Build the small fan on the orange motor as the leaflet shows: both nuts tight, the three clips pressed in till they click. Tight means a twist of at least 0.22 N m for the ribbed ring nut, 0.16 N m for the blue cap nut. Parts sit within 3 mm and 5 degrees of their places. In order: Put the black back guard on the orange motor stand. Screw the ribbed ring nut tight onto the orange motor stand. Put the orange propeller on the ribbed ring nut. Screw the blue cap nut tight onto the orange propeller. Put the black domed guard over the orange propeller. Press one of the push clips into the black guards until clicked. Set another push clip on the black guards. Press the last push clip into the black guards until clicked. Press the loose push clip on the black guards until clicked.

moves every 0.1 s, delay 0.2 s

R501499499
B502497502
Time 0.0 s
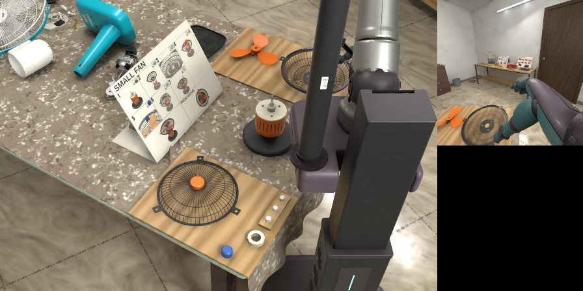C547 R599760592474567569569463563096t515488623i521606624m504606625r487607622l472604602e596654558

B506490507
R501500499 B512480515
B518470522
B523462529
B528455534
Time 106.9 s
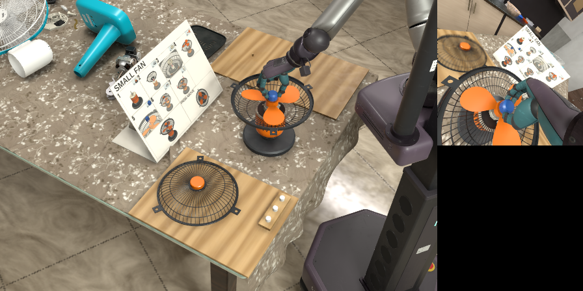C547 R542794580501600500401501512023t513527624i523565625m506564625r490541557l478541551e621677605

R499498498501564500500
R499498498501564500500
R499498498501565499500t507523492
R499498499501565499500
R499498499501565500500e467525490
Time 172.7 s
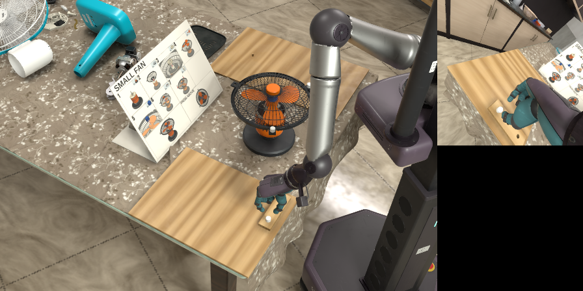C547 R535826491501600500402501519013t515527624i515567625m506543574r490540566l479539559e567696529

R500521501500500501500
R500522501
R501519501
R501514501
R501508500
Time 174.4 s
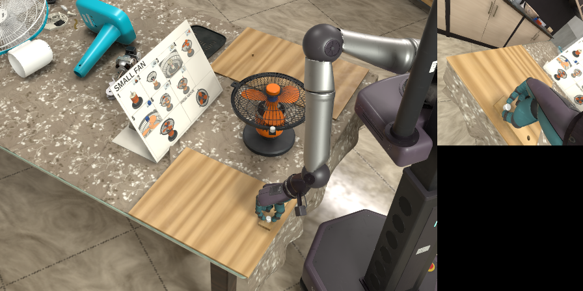C547 R535836491500600500402500519008t515529625i516560625m506543574r490540566l479539559e563705527

R501495500t500504499i500497499
R501490500t501510498i501492497m500500498r500500498l500500499
R501486500t501516495i502487494m500500497r500500497l501500497
R501482500t502516495i503486494m500500497
R501481500t502516495i503486494m500500497r500500497l501501497
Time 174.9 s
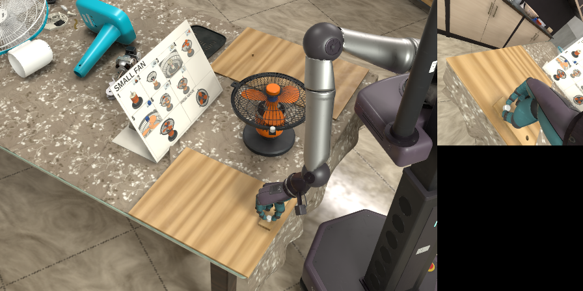C547 R535835491500600500402500519005t515530624i516557625m506544574r490540566l479539559e564704527

R501484500m500500497r500500497l501500497
R501490501m500500497l500500498
Rm500500497r500500497l500500498
hold
Rm500500497r500500497l500501498
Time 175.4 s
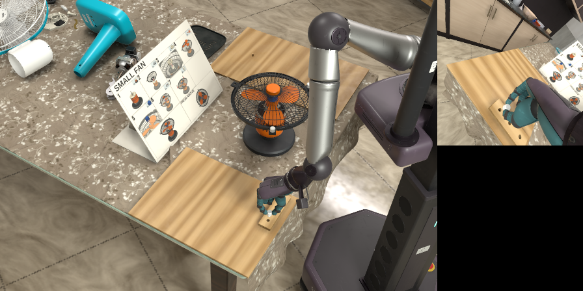C547 R535828491500600500402500519004t514532624i517557625m506544569r491540561l479539555e566698528

R501499500
Rt503515496m500500497r499501498l500501498
R500497501
R499488508501497500500
R497475516501493500500t504515495m500501499r500501499l500501499
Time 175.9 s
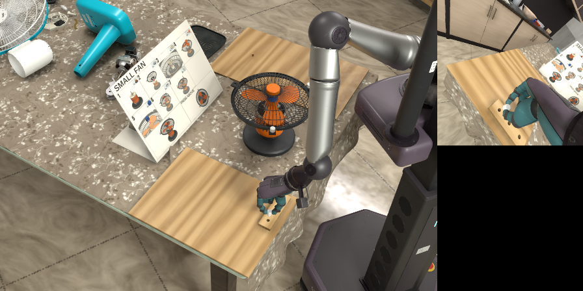C547 R535828491500600500402500519004t514532624i517557625m506544565r491540558l479540552e566697528

R495461525501489499500
R493451531500486499500
R492446535500484499500r500502499
R492445536501484499500
R493446537501484499500
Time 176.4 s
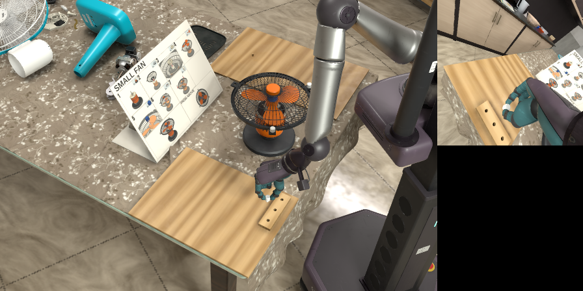C547 R533818497500600501401500510004t515532624i517557625m506545563r490542556l478542551e572685537

R492448538501483499500
R491451543500483500500
R490455547500483499500
R489461552500482499500
R488467555501482499500
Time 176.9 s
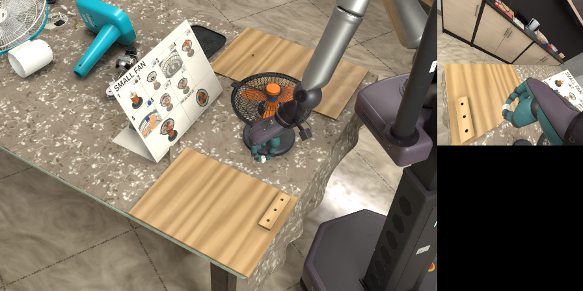C547 R529792515501600502402501482004t516532624i517557625m506545563r490543556l478542551e592664550

R488475559501482499500
R487481561500483500500e509502534
R487487563500483500500
R486492564500483500500
R486496564500484499500
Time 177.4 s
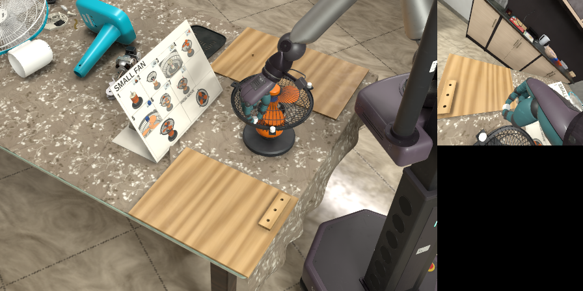C547 R524778541501600504411503455004t516532624i517557625m506545563r490543556l478542551e604659562

R487498564500484499500
R487498564500484500500
R487498564500484500500
R487498563500484500500e485527529
R488500562500485500500e483530527
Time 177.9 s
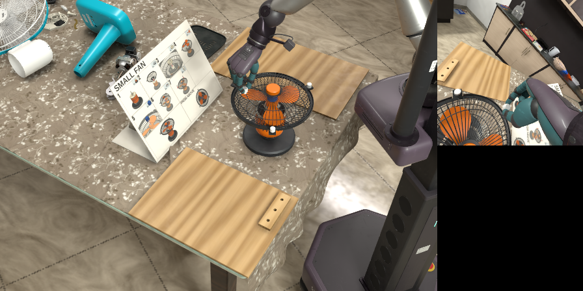C547 R518776570501600504425503434004t516532624i517557625m506545563r490543556l478542551e602666578

R489506554500487500500
R492515544501489500500t504515496i501486495
R495525526
R498530511500497500500
R501528502500499500500
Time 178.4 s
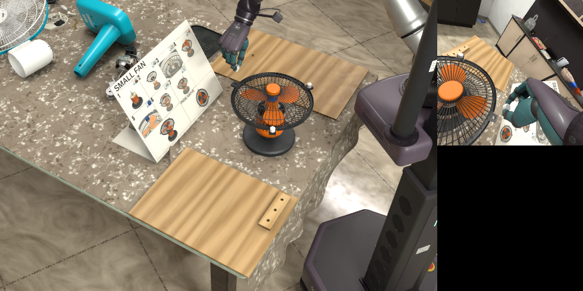C547 R513778596500600504442503419004t516532624i517557625m506545563r490543556l478542551e596679590

R501522500
R501514499
R501508499
Rt500514495i502484494
hold
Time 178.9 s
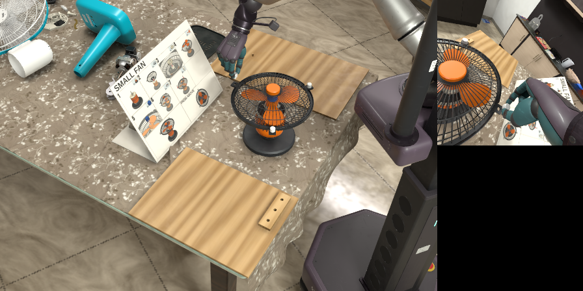C547 R512789600501600504444504417004t518533624i516558625m506545563r490543556l478542551e592687595

hold
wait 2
R502499499
hold
hold
R502498499
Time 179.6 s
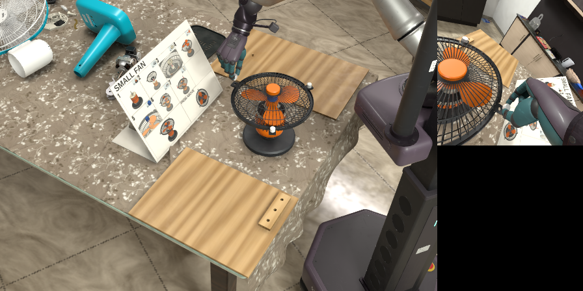C547 R512790599500600504444504417004t517532624i516558625m506545563r490543556l478542551e592687595

hold
hold
Rt500514495
R501502499
R501505499500500502500
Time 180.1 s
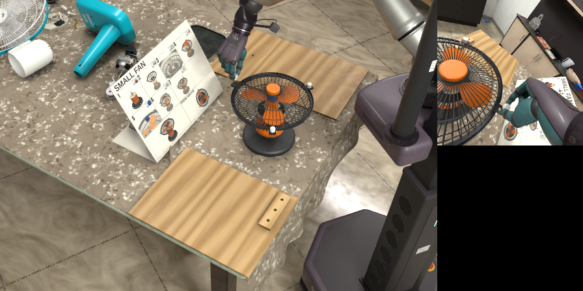C547 R513790599500600504444504417004t517532624i516558625m506545563r490543556l478542551e592687595

R502509499500500503500
R502510499500500503500
R502510499
R501508499
R502506499
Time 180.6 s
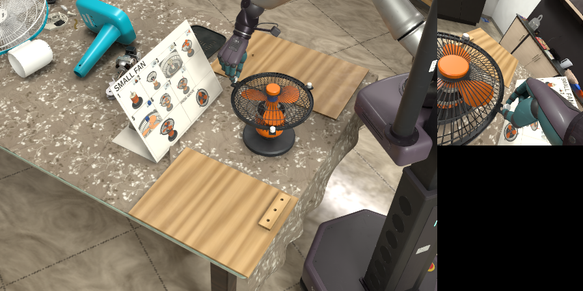C547 R512793599498600504444502417004t516532624i516557625m506545563r490543556l478542551e592688596

R501504500
R502503500
R501501500
hold
hold
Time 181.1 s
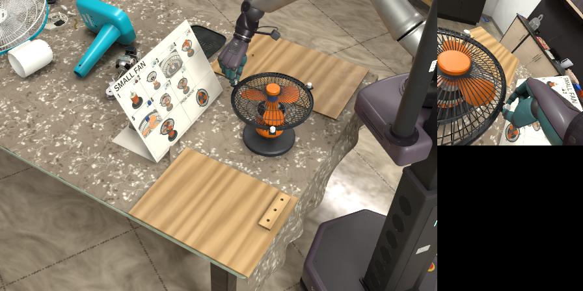C547 R513796599497600504444502417004t516532624i516557625m506545563r490543556l478542551e592690597

R501501499t500517495i503481493
R501504499t501524491i505475488
R501506499t501525491i505474488
R501506500t502526490
R501507500
R502508500
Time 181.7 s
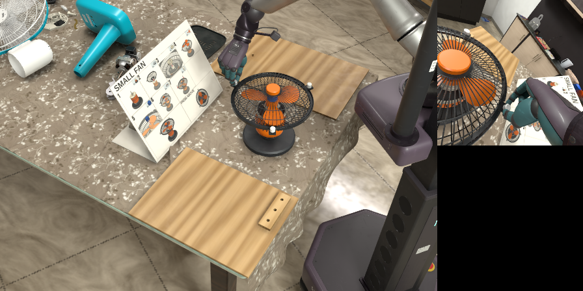C547 R512797599497600504444502417004t515532624i516556625m506545563r490543556l478542551e591690598

R502508500
R502508500
hold
hold
R501504500
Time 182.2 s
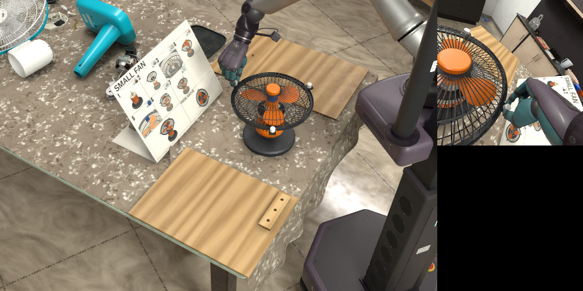C547 R513797599497600504444502417003t515532624i516556625m506545563r490543556l478542551e591691598

R501500500
R501498500
R501496500
R501496500
R501496500
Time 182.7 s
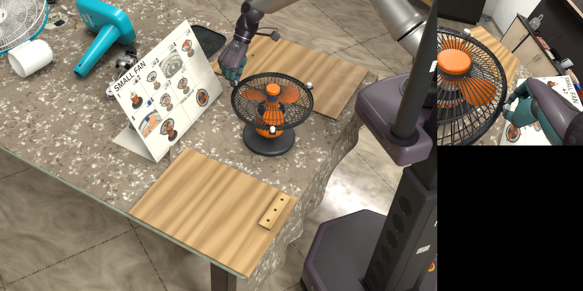C547 R513797599498600504444502417004t515532624i516556625m506545563r490543556l478542551e591690598

R501496500
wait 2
R501498500t501514496i502486495
R501499500t500499500i500499500
Rt500498500i500502500
R501497500t500496500i500504500
R501493500t500491499i499512499m500500502r500499502l500499501
R502487499t500479500i499525499m500500504r500496504l501498505
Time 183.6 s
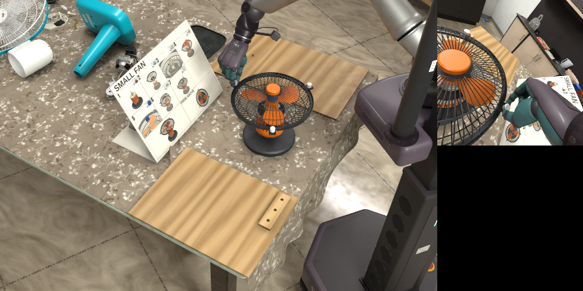C547 R513797599497600504444502417006t515530624i516559626m506545563r490543556l478542551e592690598

R502479499500500501500t500471500i499532499m500499504r500499505l500499504
R501472499501500502500t500473500i500528500m500498508r500499503l501498504e506484492
R499465501502500506500i500515500m500499507r500501504l500499504e512479492
R496460503504500511500t500493500i500506500l501499504
R493458505505500516500m500501502r500501503l500501503
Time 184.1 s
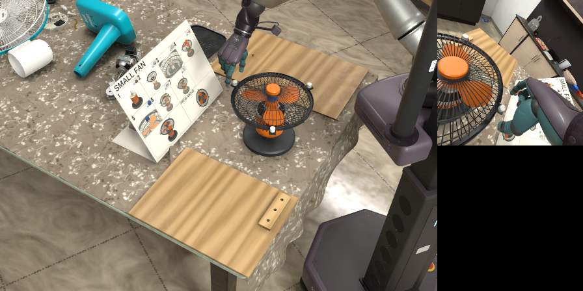C547 R512790599496600504444502417052t515501625i515593625m506543568r490541560l478540555e594686596

R492458507506500519500m500500501r500500502l500500502
R491458507506499520500m500500501l500500501
R491459507507499520500r500499501
R492464506506500518500r500499501
R494471505505500515500
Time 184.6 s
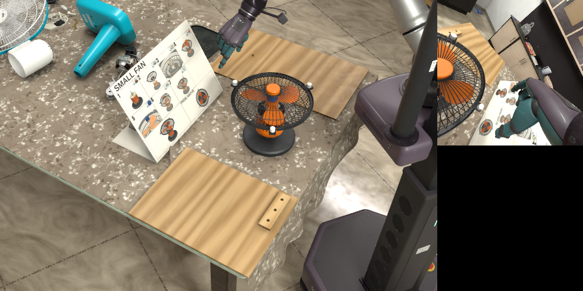C547 R508772602473596513444495417062t515494624i515599625m506543574r490541565l478539560e605676595

R497482503503500509500
hold
hold
R501499499
hold
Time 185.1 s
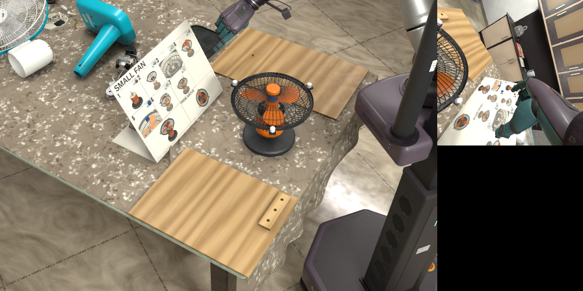C547 R505760605456588519446491416062t515494624i515599625m506543574r490540566l479539560e613672596

R502499498499501500500t500506500i500494500
R507499491497504499500t500512500i500488500
R512498482495508498500i500489500
R519497471492512496500t500510500i500489500e511482483
R523496464490516495500t500510500i500488500e513478478
R525496460489518494500t500510500i500489500
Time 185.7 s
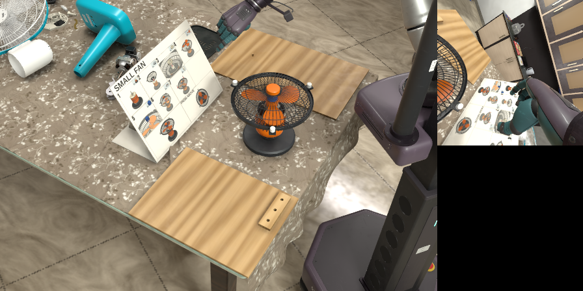C547 R507760601458589518441488420045t515506625i515587625m506543574r490540566l479539560e614670595

R525497459489519494500t500510500i500488500
R525497459489520493500t500509500i500489500
R526498459490520493500t500509500i500494500
R526499459491520493500t500499500
R526502459491520493500t501507498i501490498m500500499r500500499l500500499
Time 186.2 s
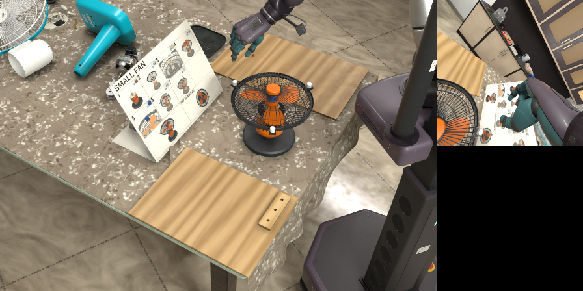C547 R516759584469594513422483440023t515519625i515571626m506543574r490540566l479539560e621661585

R525509460492520492500t500505500i500498500m500500501r500500501l501500500
R525516460492520492500t501508499i501494499m500500499r499500500
R525526459493520492500t500502501i499503501m500500501r500500501
R526535460494520492500
R525543462495520491500
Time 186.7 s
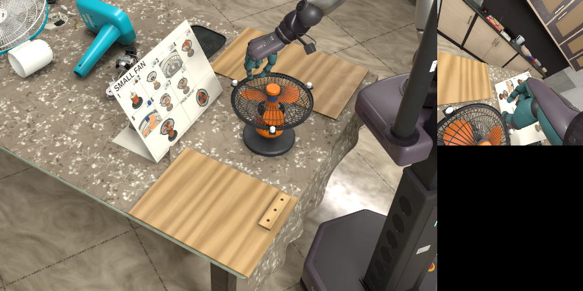C547 R528763564485599506404487474010t515528624i516563625m506543574r490540566l479539559e624654572

R523546465496519492500e465531539
R519542470497515494500e461533533
R514534477498511496500e465529524
R509522486499507497500e475519512
R506512492e485511505
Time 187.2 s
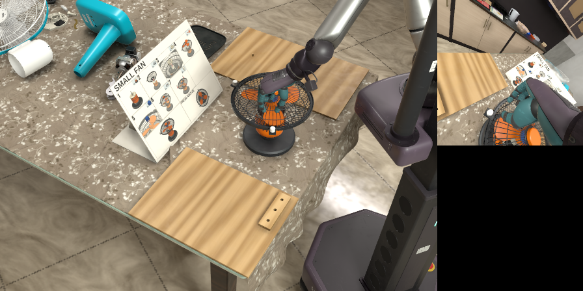C547 R537781549497600501400497501012t515528625i515566626m506543575r490540566l479539560e614663585

R504505497e493505502
hold
hold
hold
R501506499t500499500i500501500
R502513499
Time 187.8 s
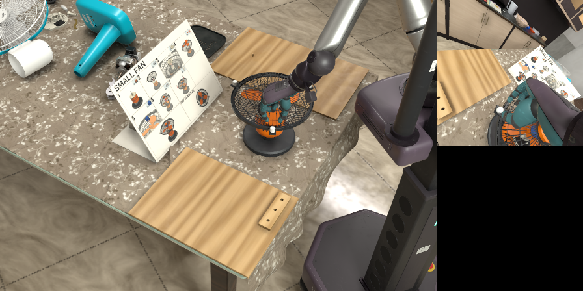C547 R539787545500600500400500507012t515528625i515566626m506543575r490540566l479539560e607669588

R502519499
R502520500
R502517500
R502512499
R501507499
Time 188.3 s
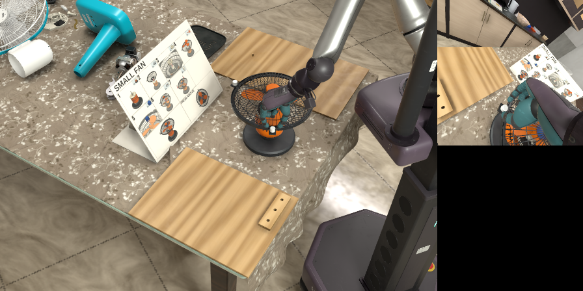C547 R540794545500600500400500507013t515527625i515566626m506543575r490540566l479539560e603674592

R501503499
hold
hold
Rt500507500i500494500
R501499499
Rt500507500i501493500
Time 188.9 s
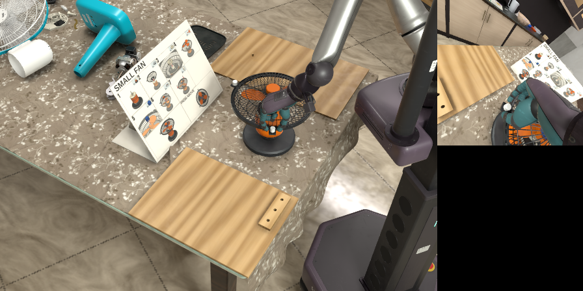C547 R540796545500600500400500507013t515527625i515566626m506543575r490540566l479539560e600678594

Rt500506500i501493500
Rt500504499i501496499
Rt500509497i501491497m500500498r500500498l500500499
Rt501515494i502485494m500500497r500500497l500500497
Rt502517494i503484494m500500497
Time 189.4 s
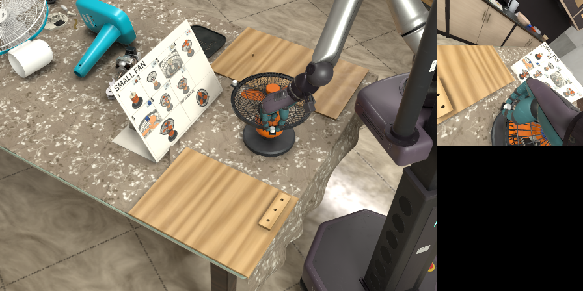C547 R540796545500600500400500507004t515533625i516560627m506543575r490540566l479539560e600678594

R501498499t502518494i503483494m500500497r500500497l501500497
R501497499m500500497r500500497l501501497
R501496499t502512496i501488496m500500497
Rt503508498i501492498m500500497r500500497l500500498
R501497500m500500497l500500498
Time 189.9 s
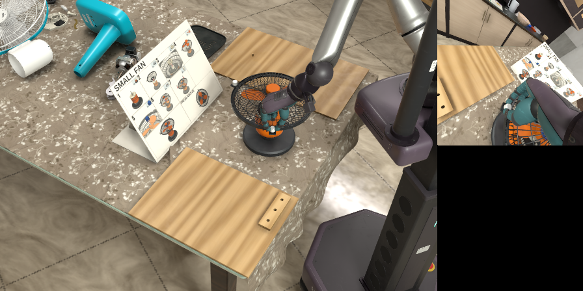C547 R540796545500600500400500507002t514535624i516559626m506544570r491540562l479539555e600677593

Rm500500497r499501498l500501498
Rt501509498i501491497m500500497
hold
Rm500501499r500501499l500501500
hold
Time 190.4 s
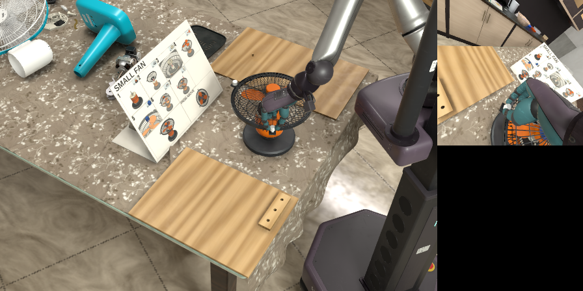C547 R539795545500600500400500507003t516534625i516559626m507544566r490541559l479540553e601677593

hold
R502497499
R502495499
R502491499
R501490500
R501490500
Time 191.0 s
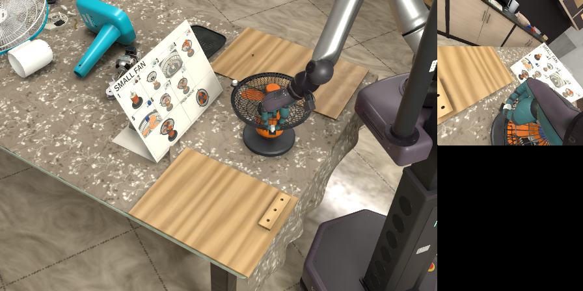C547 R540794545500600500400500507003t515534625i516559626m507545565r490542558l479541552e601676592

R501492500
hold
R501497499
Rt503509497
hold
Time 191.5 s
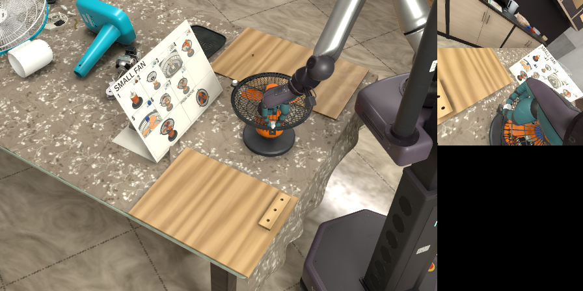C547 R540791545500600500400500507003t515534625i516559626m507545565r490542558l479541552e604672590

hold
hold
R501503500
R501506500
R501509500e493512509
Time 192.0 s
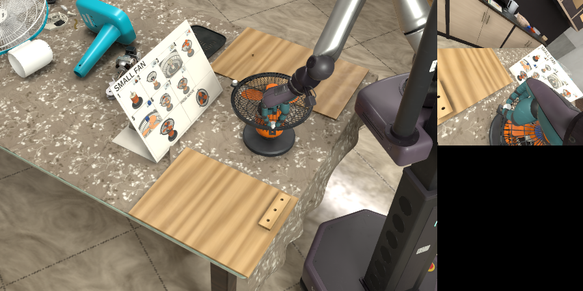C547 R539791545500600500400500507004t517534625i516559626m507545565r490542558l479541552e604672590

R501508499
R502507499t500509498
R502506499
R502505499
R501504500
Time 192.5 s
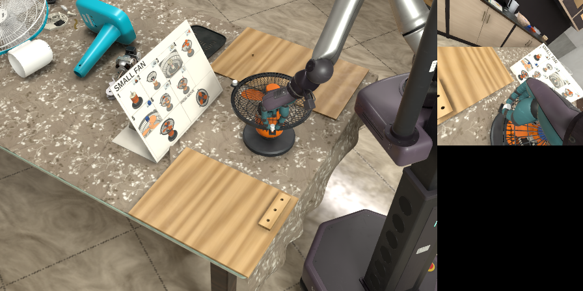C547 R539794545500600500400500507004t517534625i516559626m507545565r490542558l479541552e601676593

hold
hold
hold
R502502499t501511497i501490497
R502504499t501514496i502487496m500500499r500501499l500500499
R501506499t501514495
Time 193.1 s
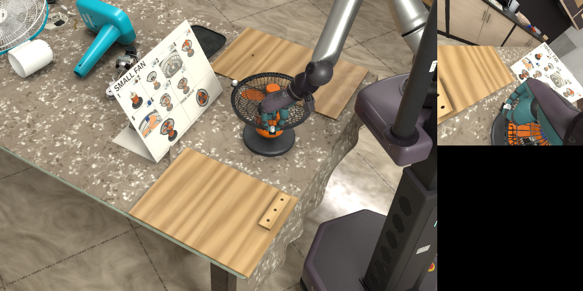C547 R539796545500600500400500507004t516534625i516559626m507545565r490542558l479541552e600678594

R501506500i502487495m500500498r500501498
R501506500t502517494i503484494
R501507500t502520493i503482493
Rt502522492i503480492
Rt503525491i504478491
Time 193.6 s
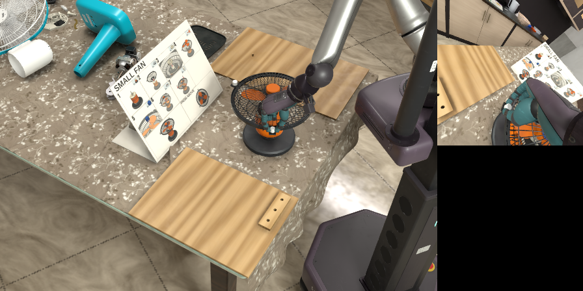C547 R539797544500600501400500507003t516534624i516558625m507545563r490543556l478541551e599679594

Rt503527489i505476489
Rt503529488i505475488
hold
Rt503528489
hold
hold
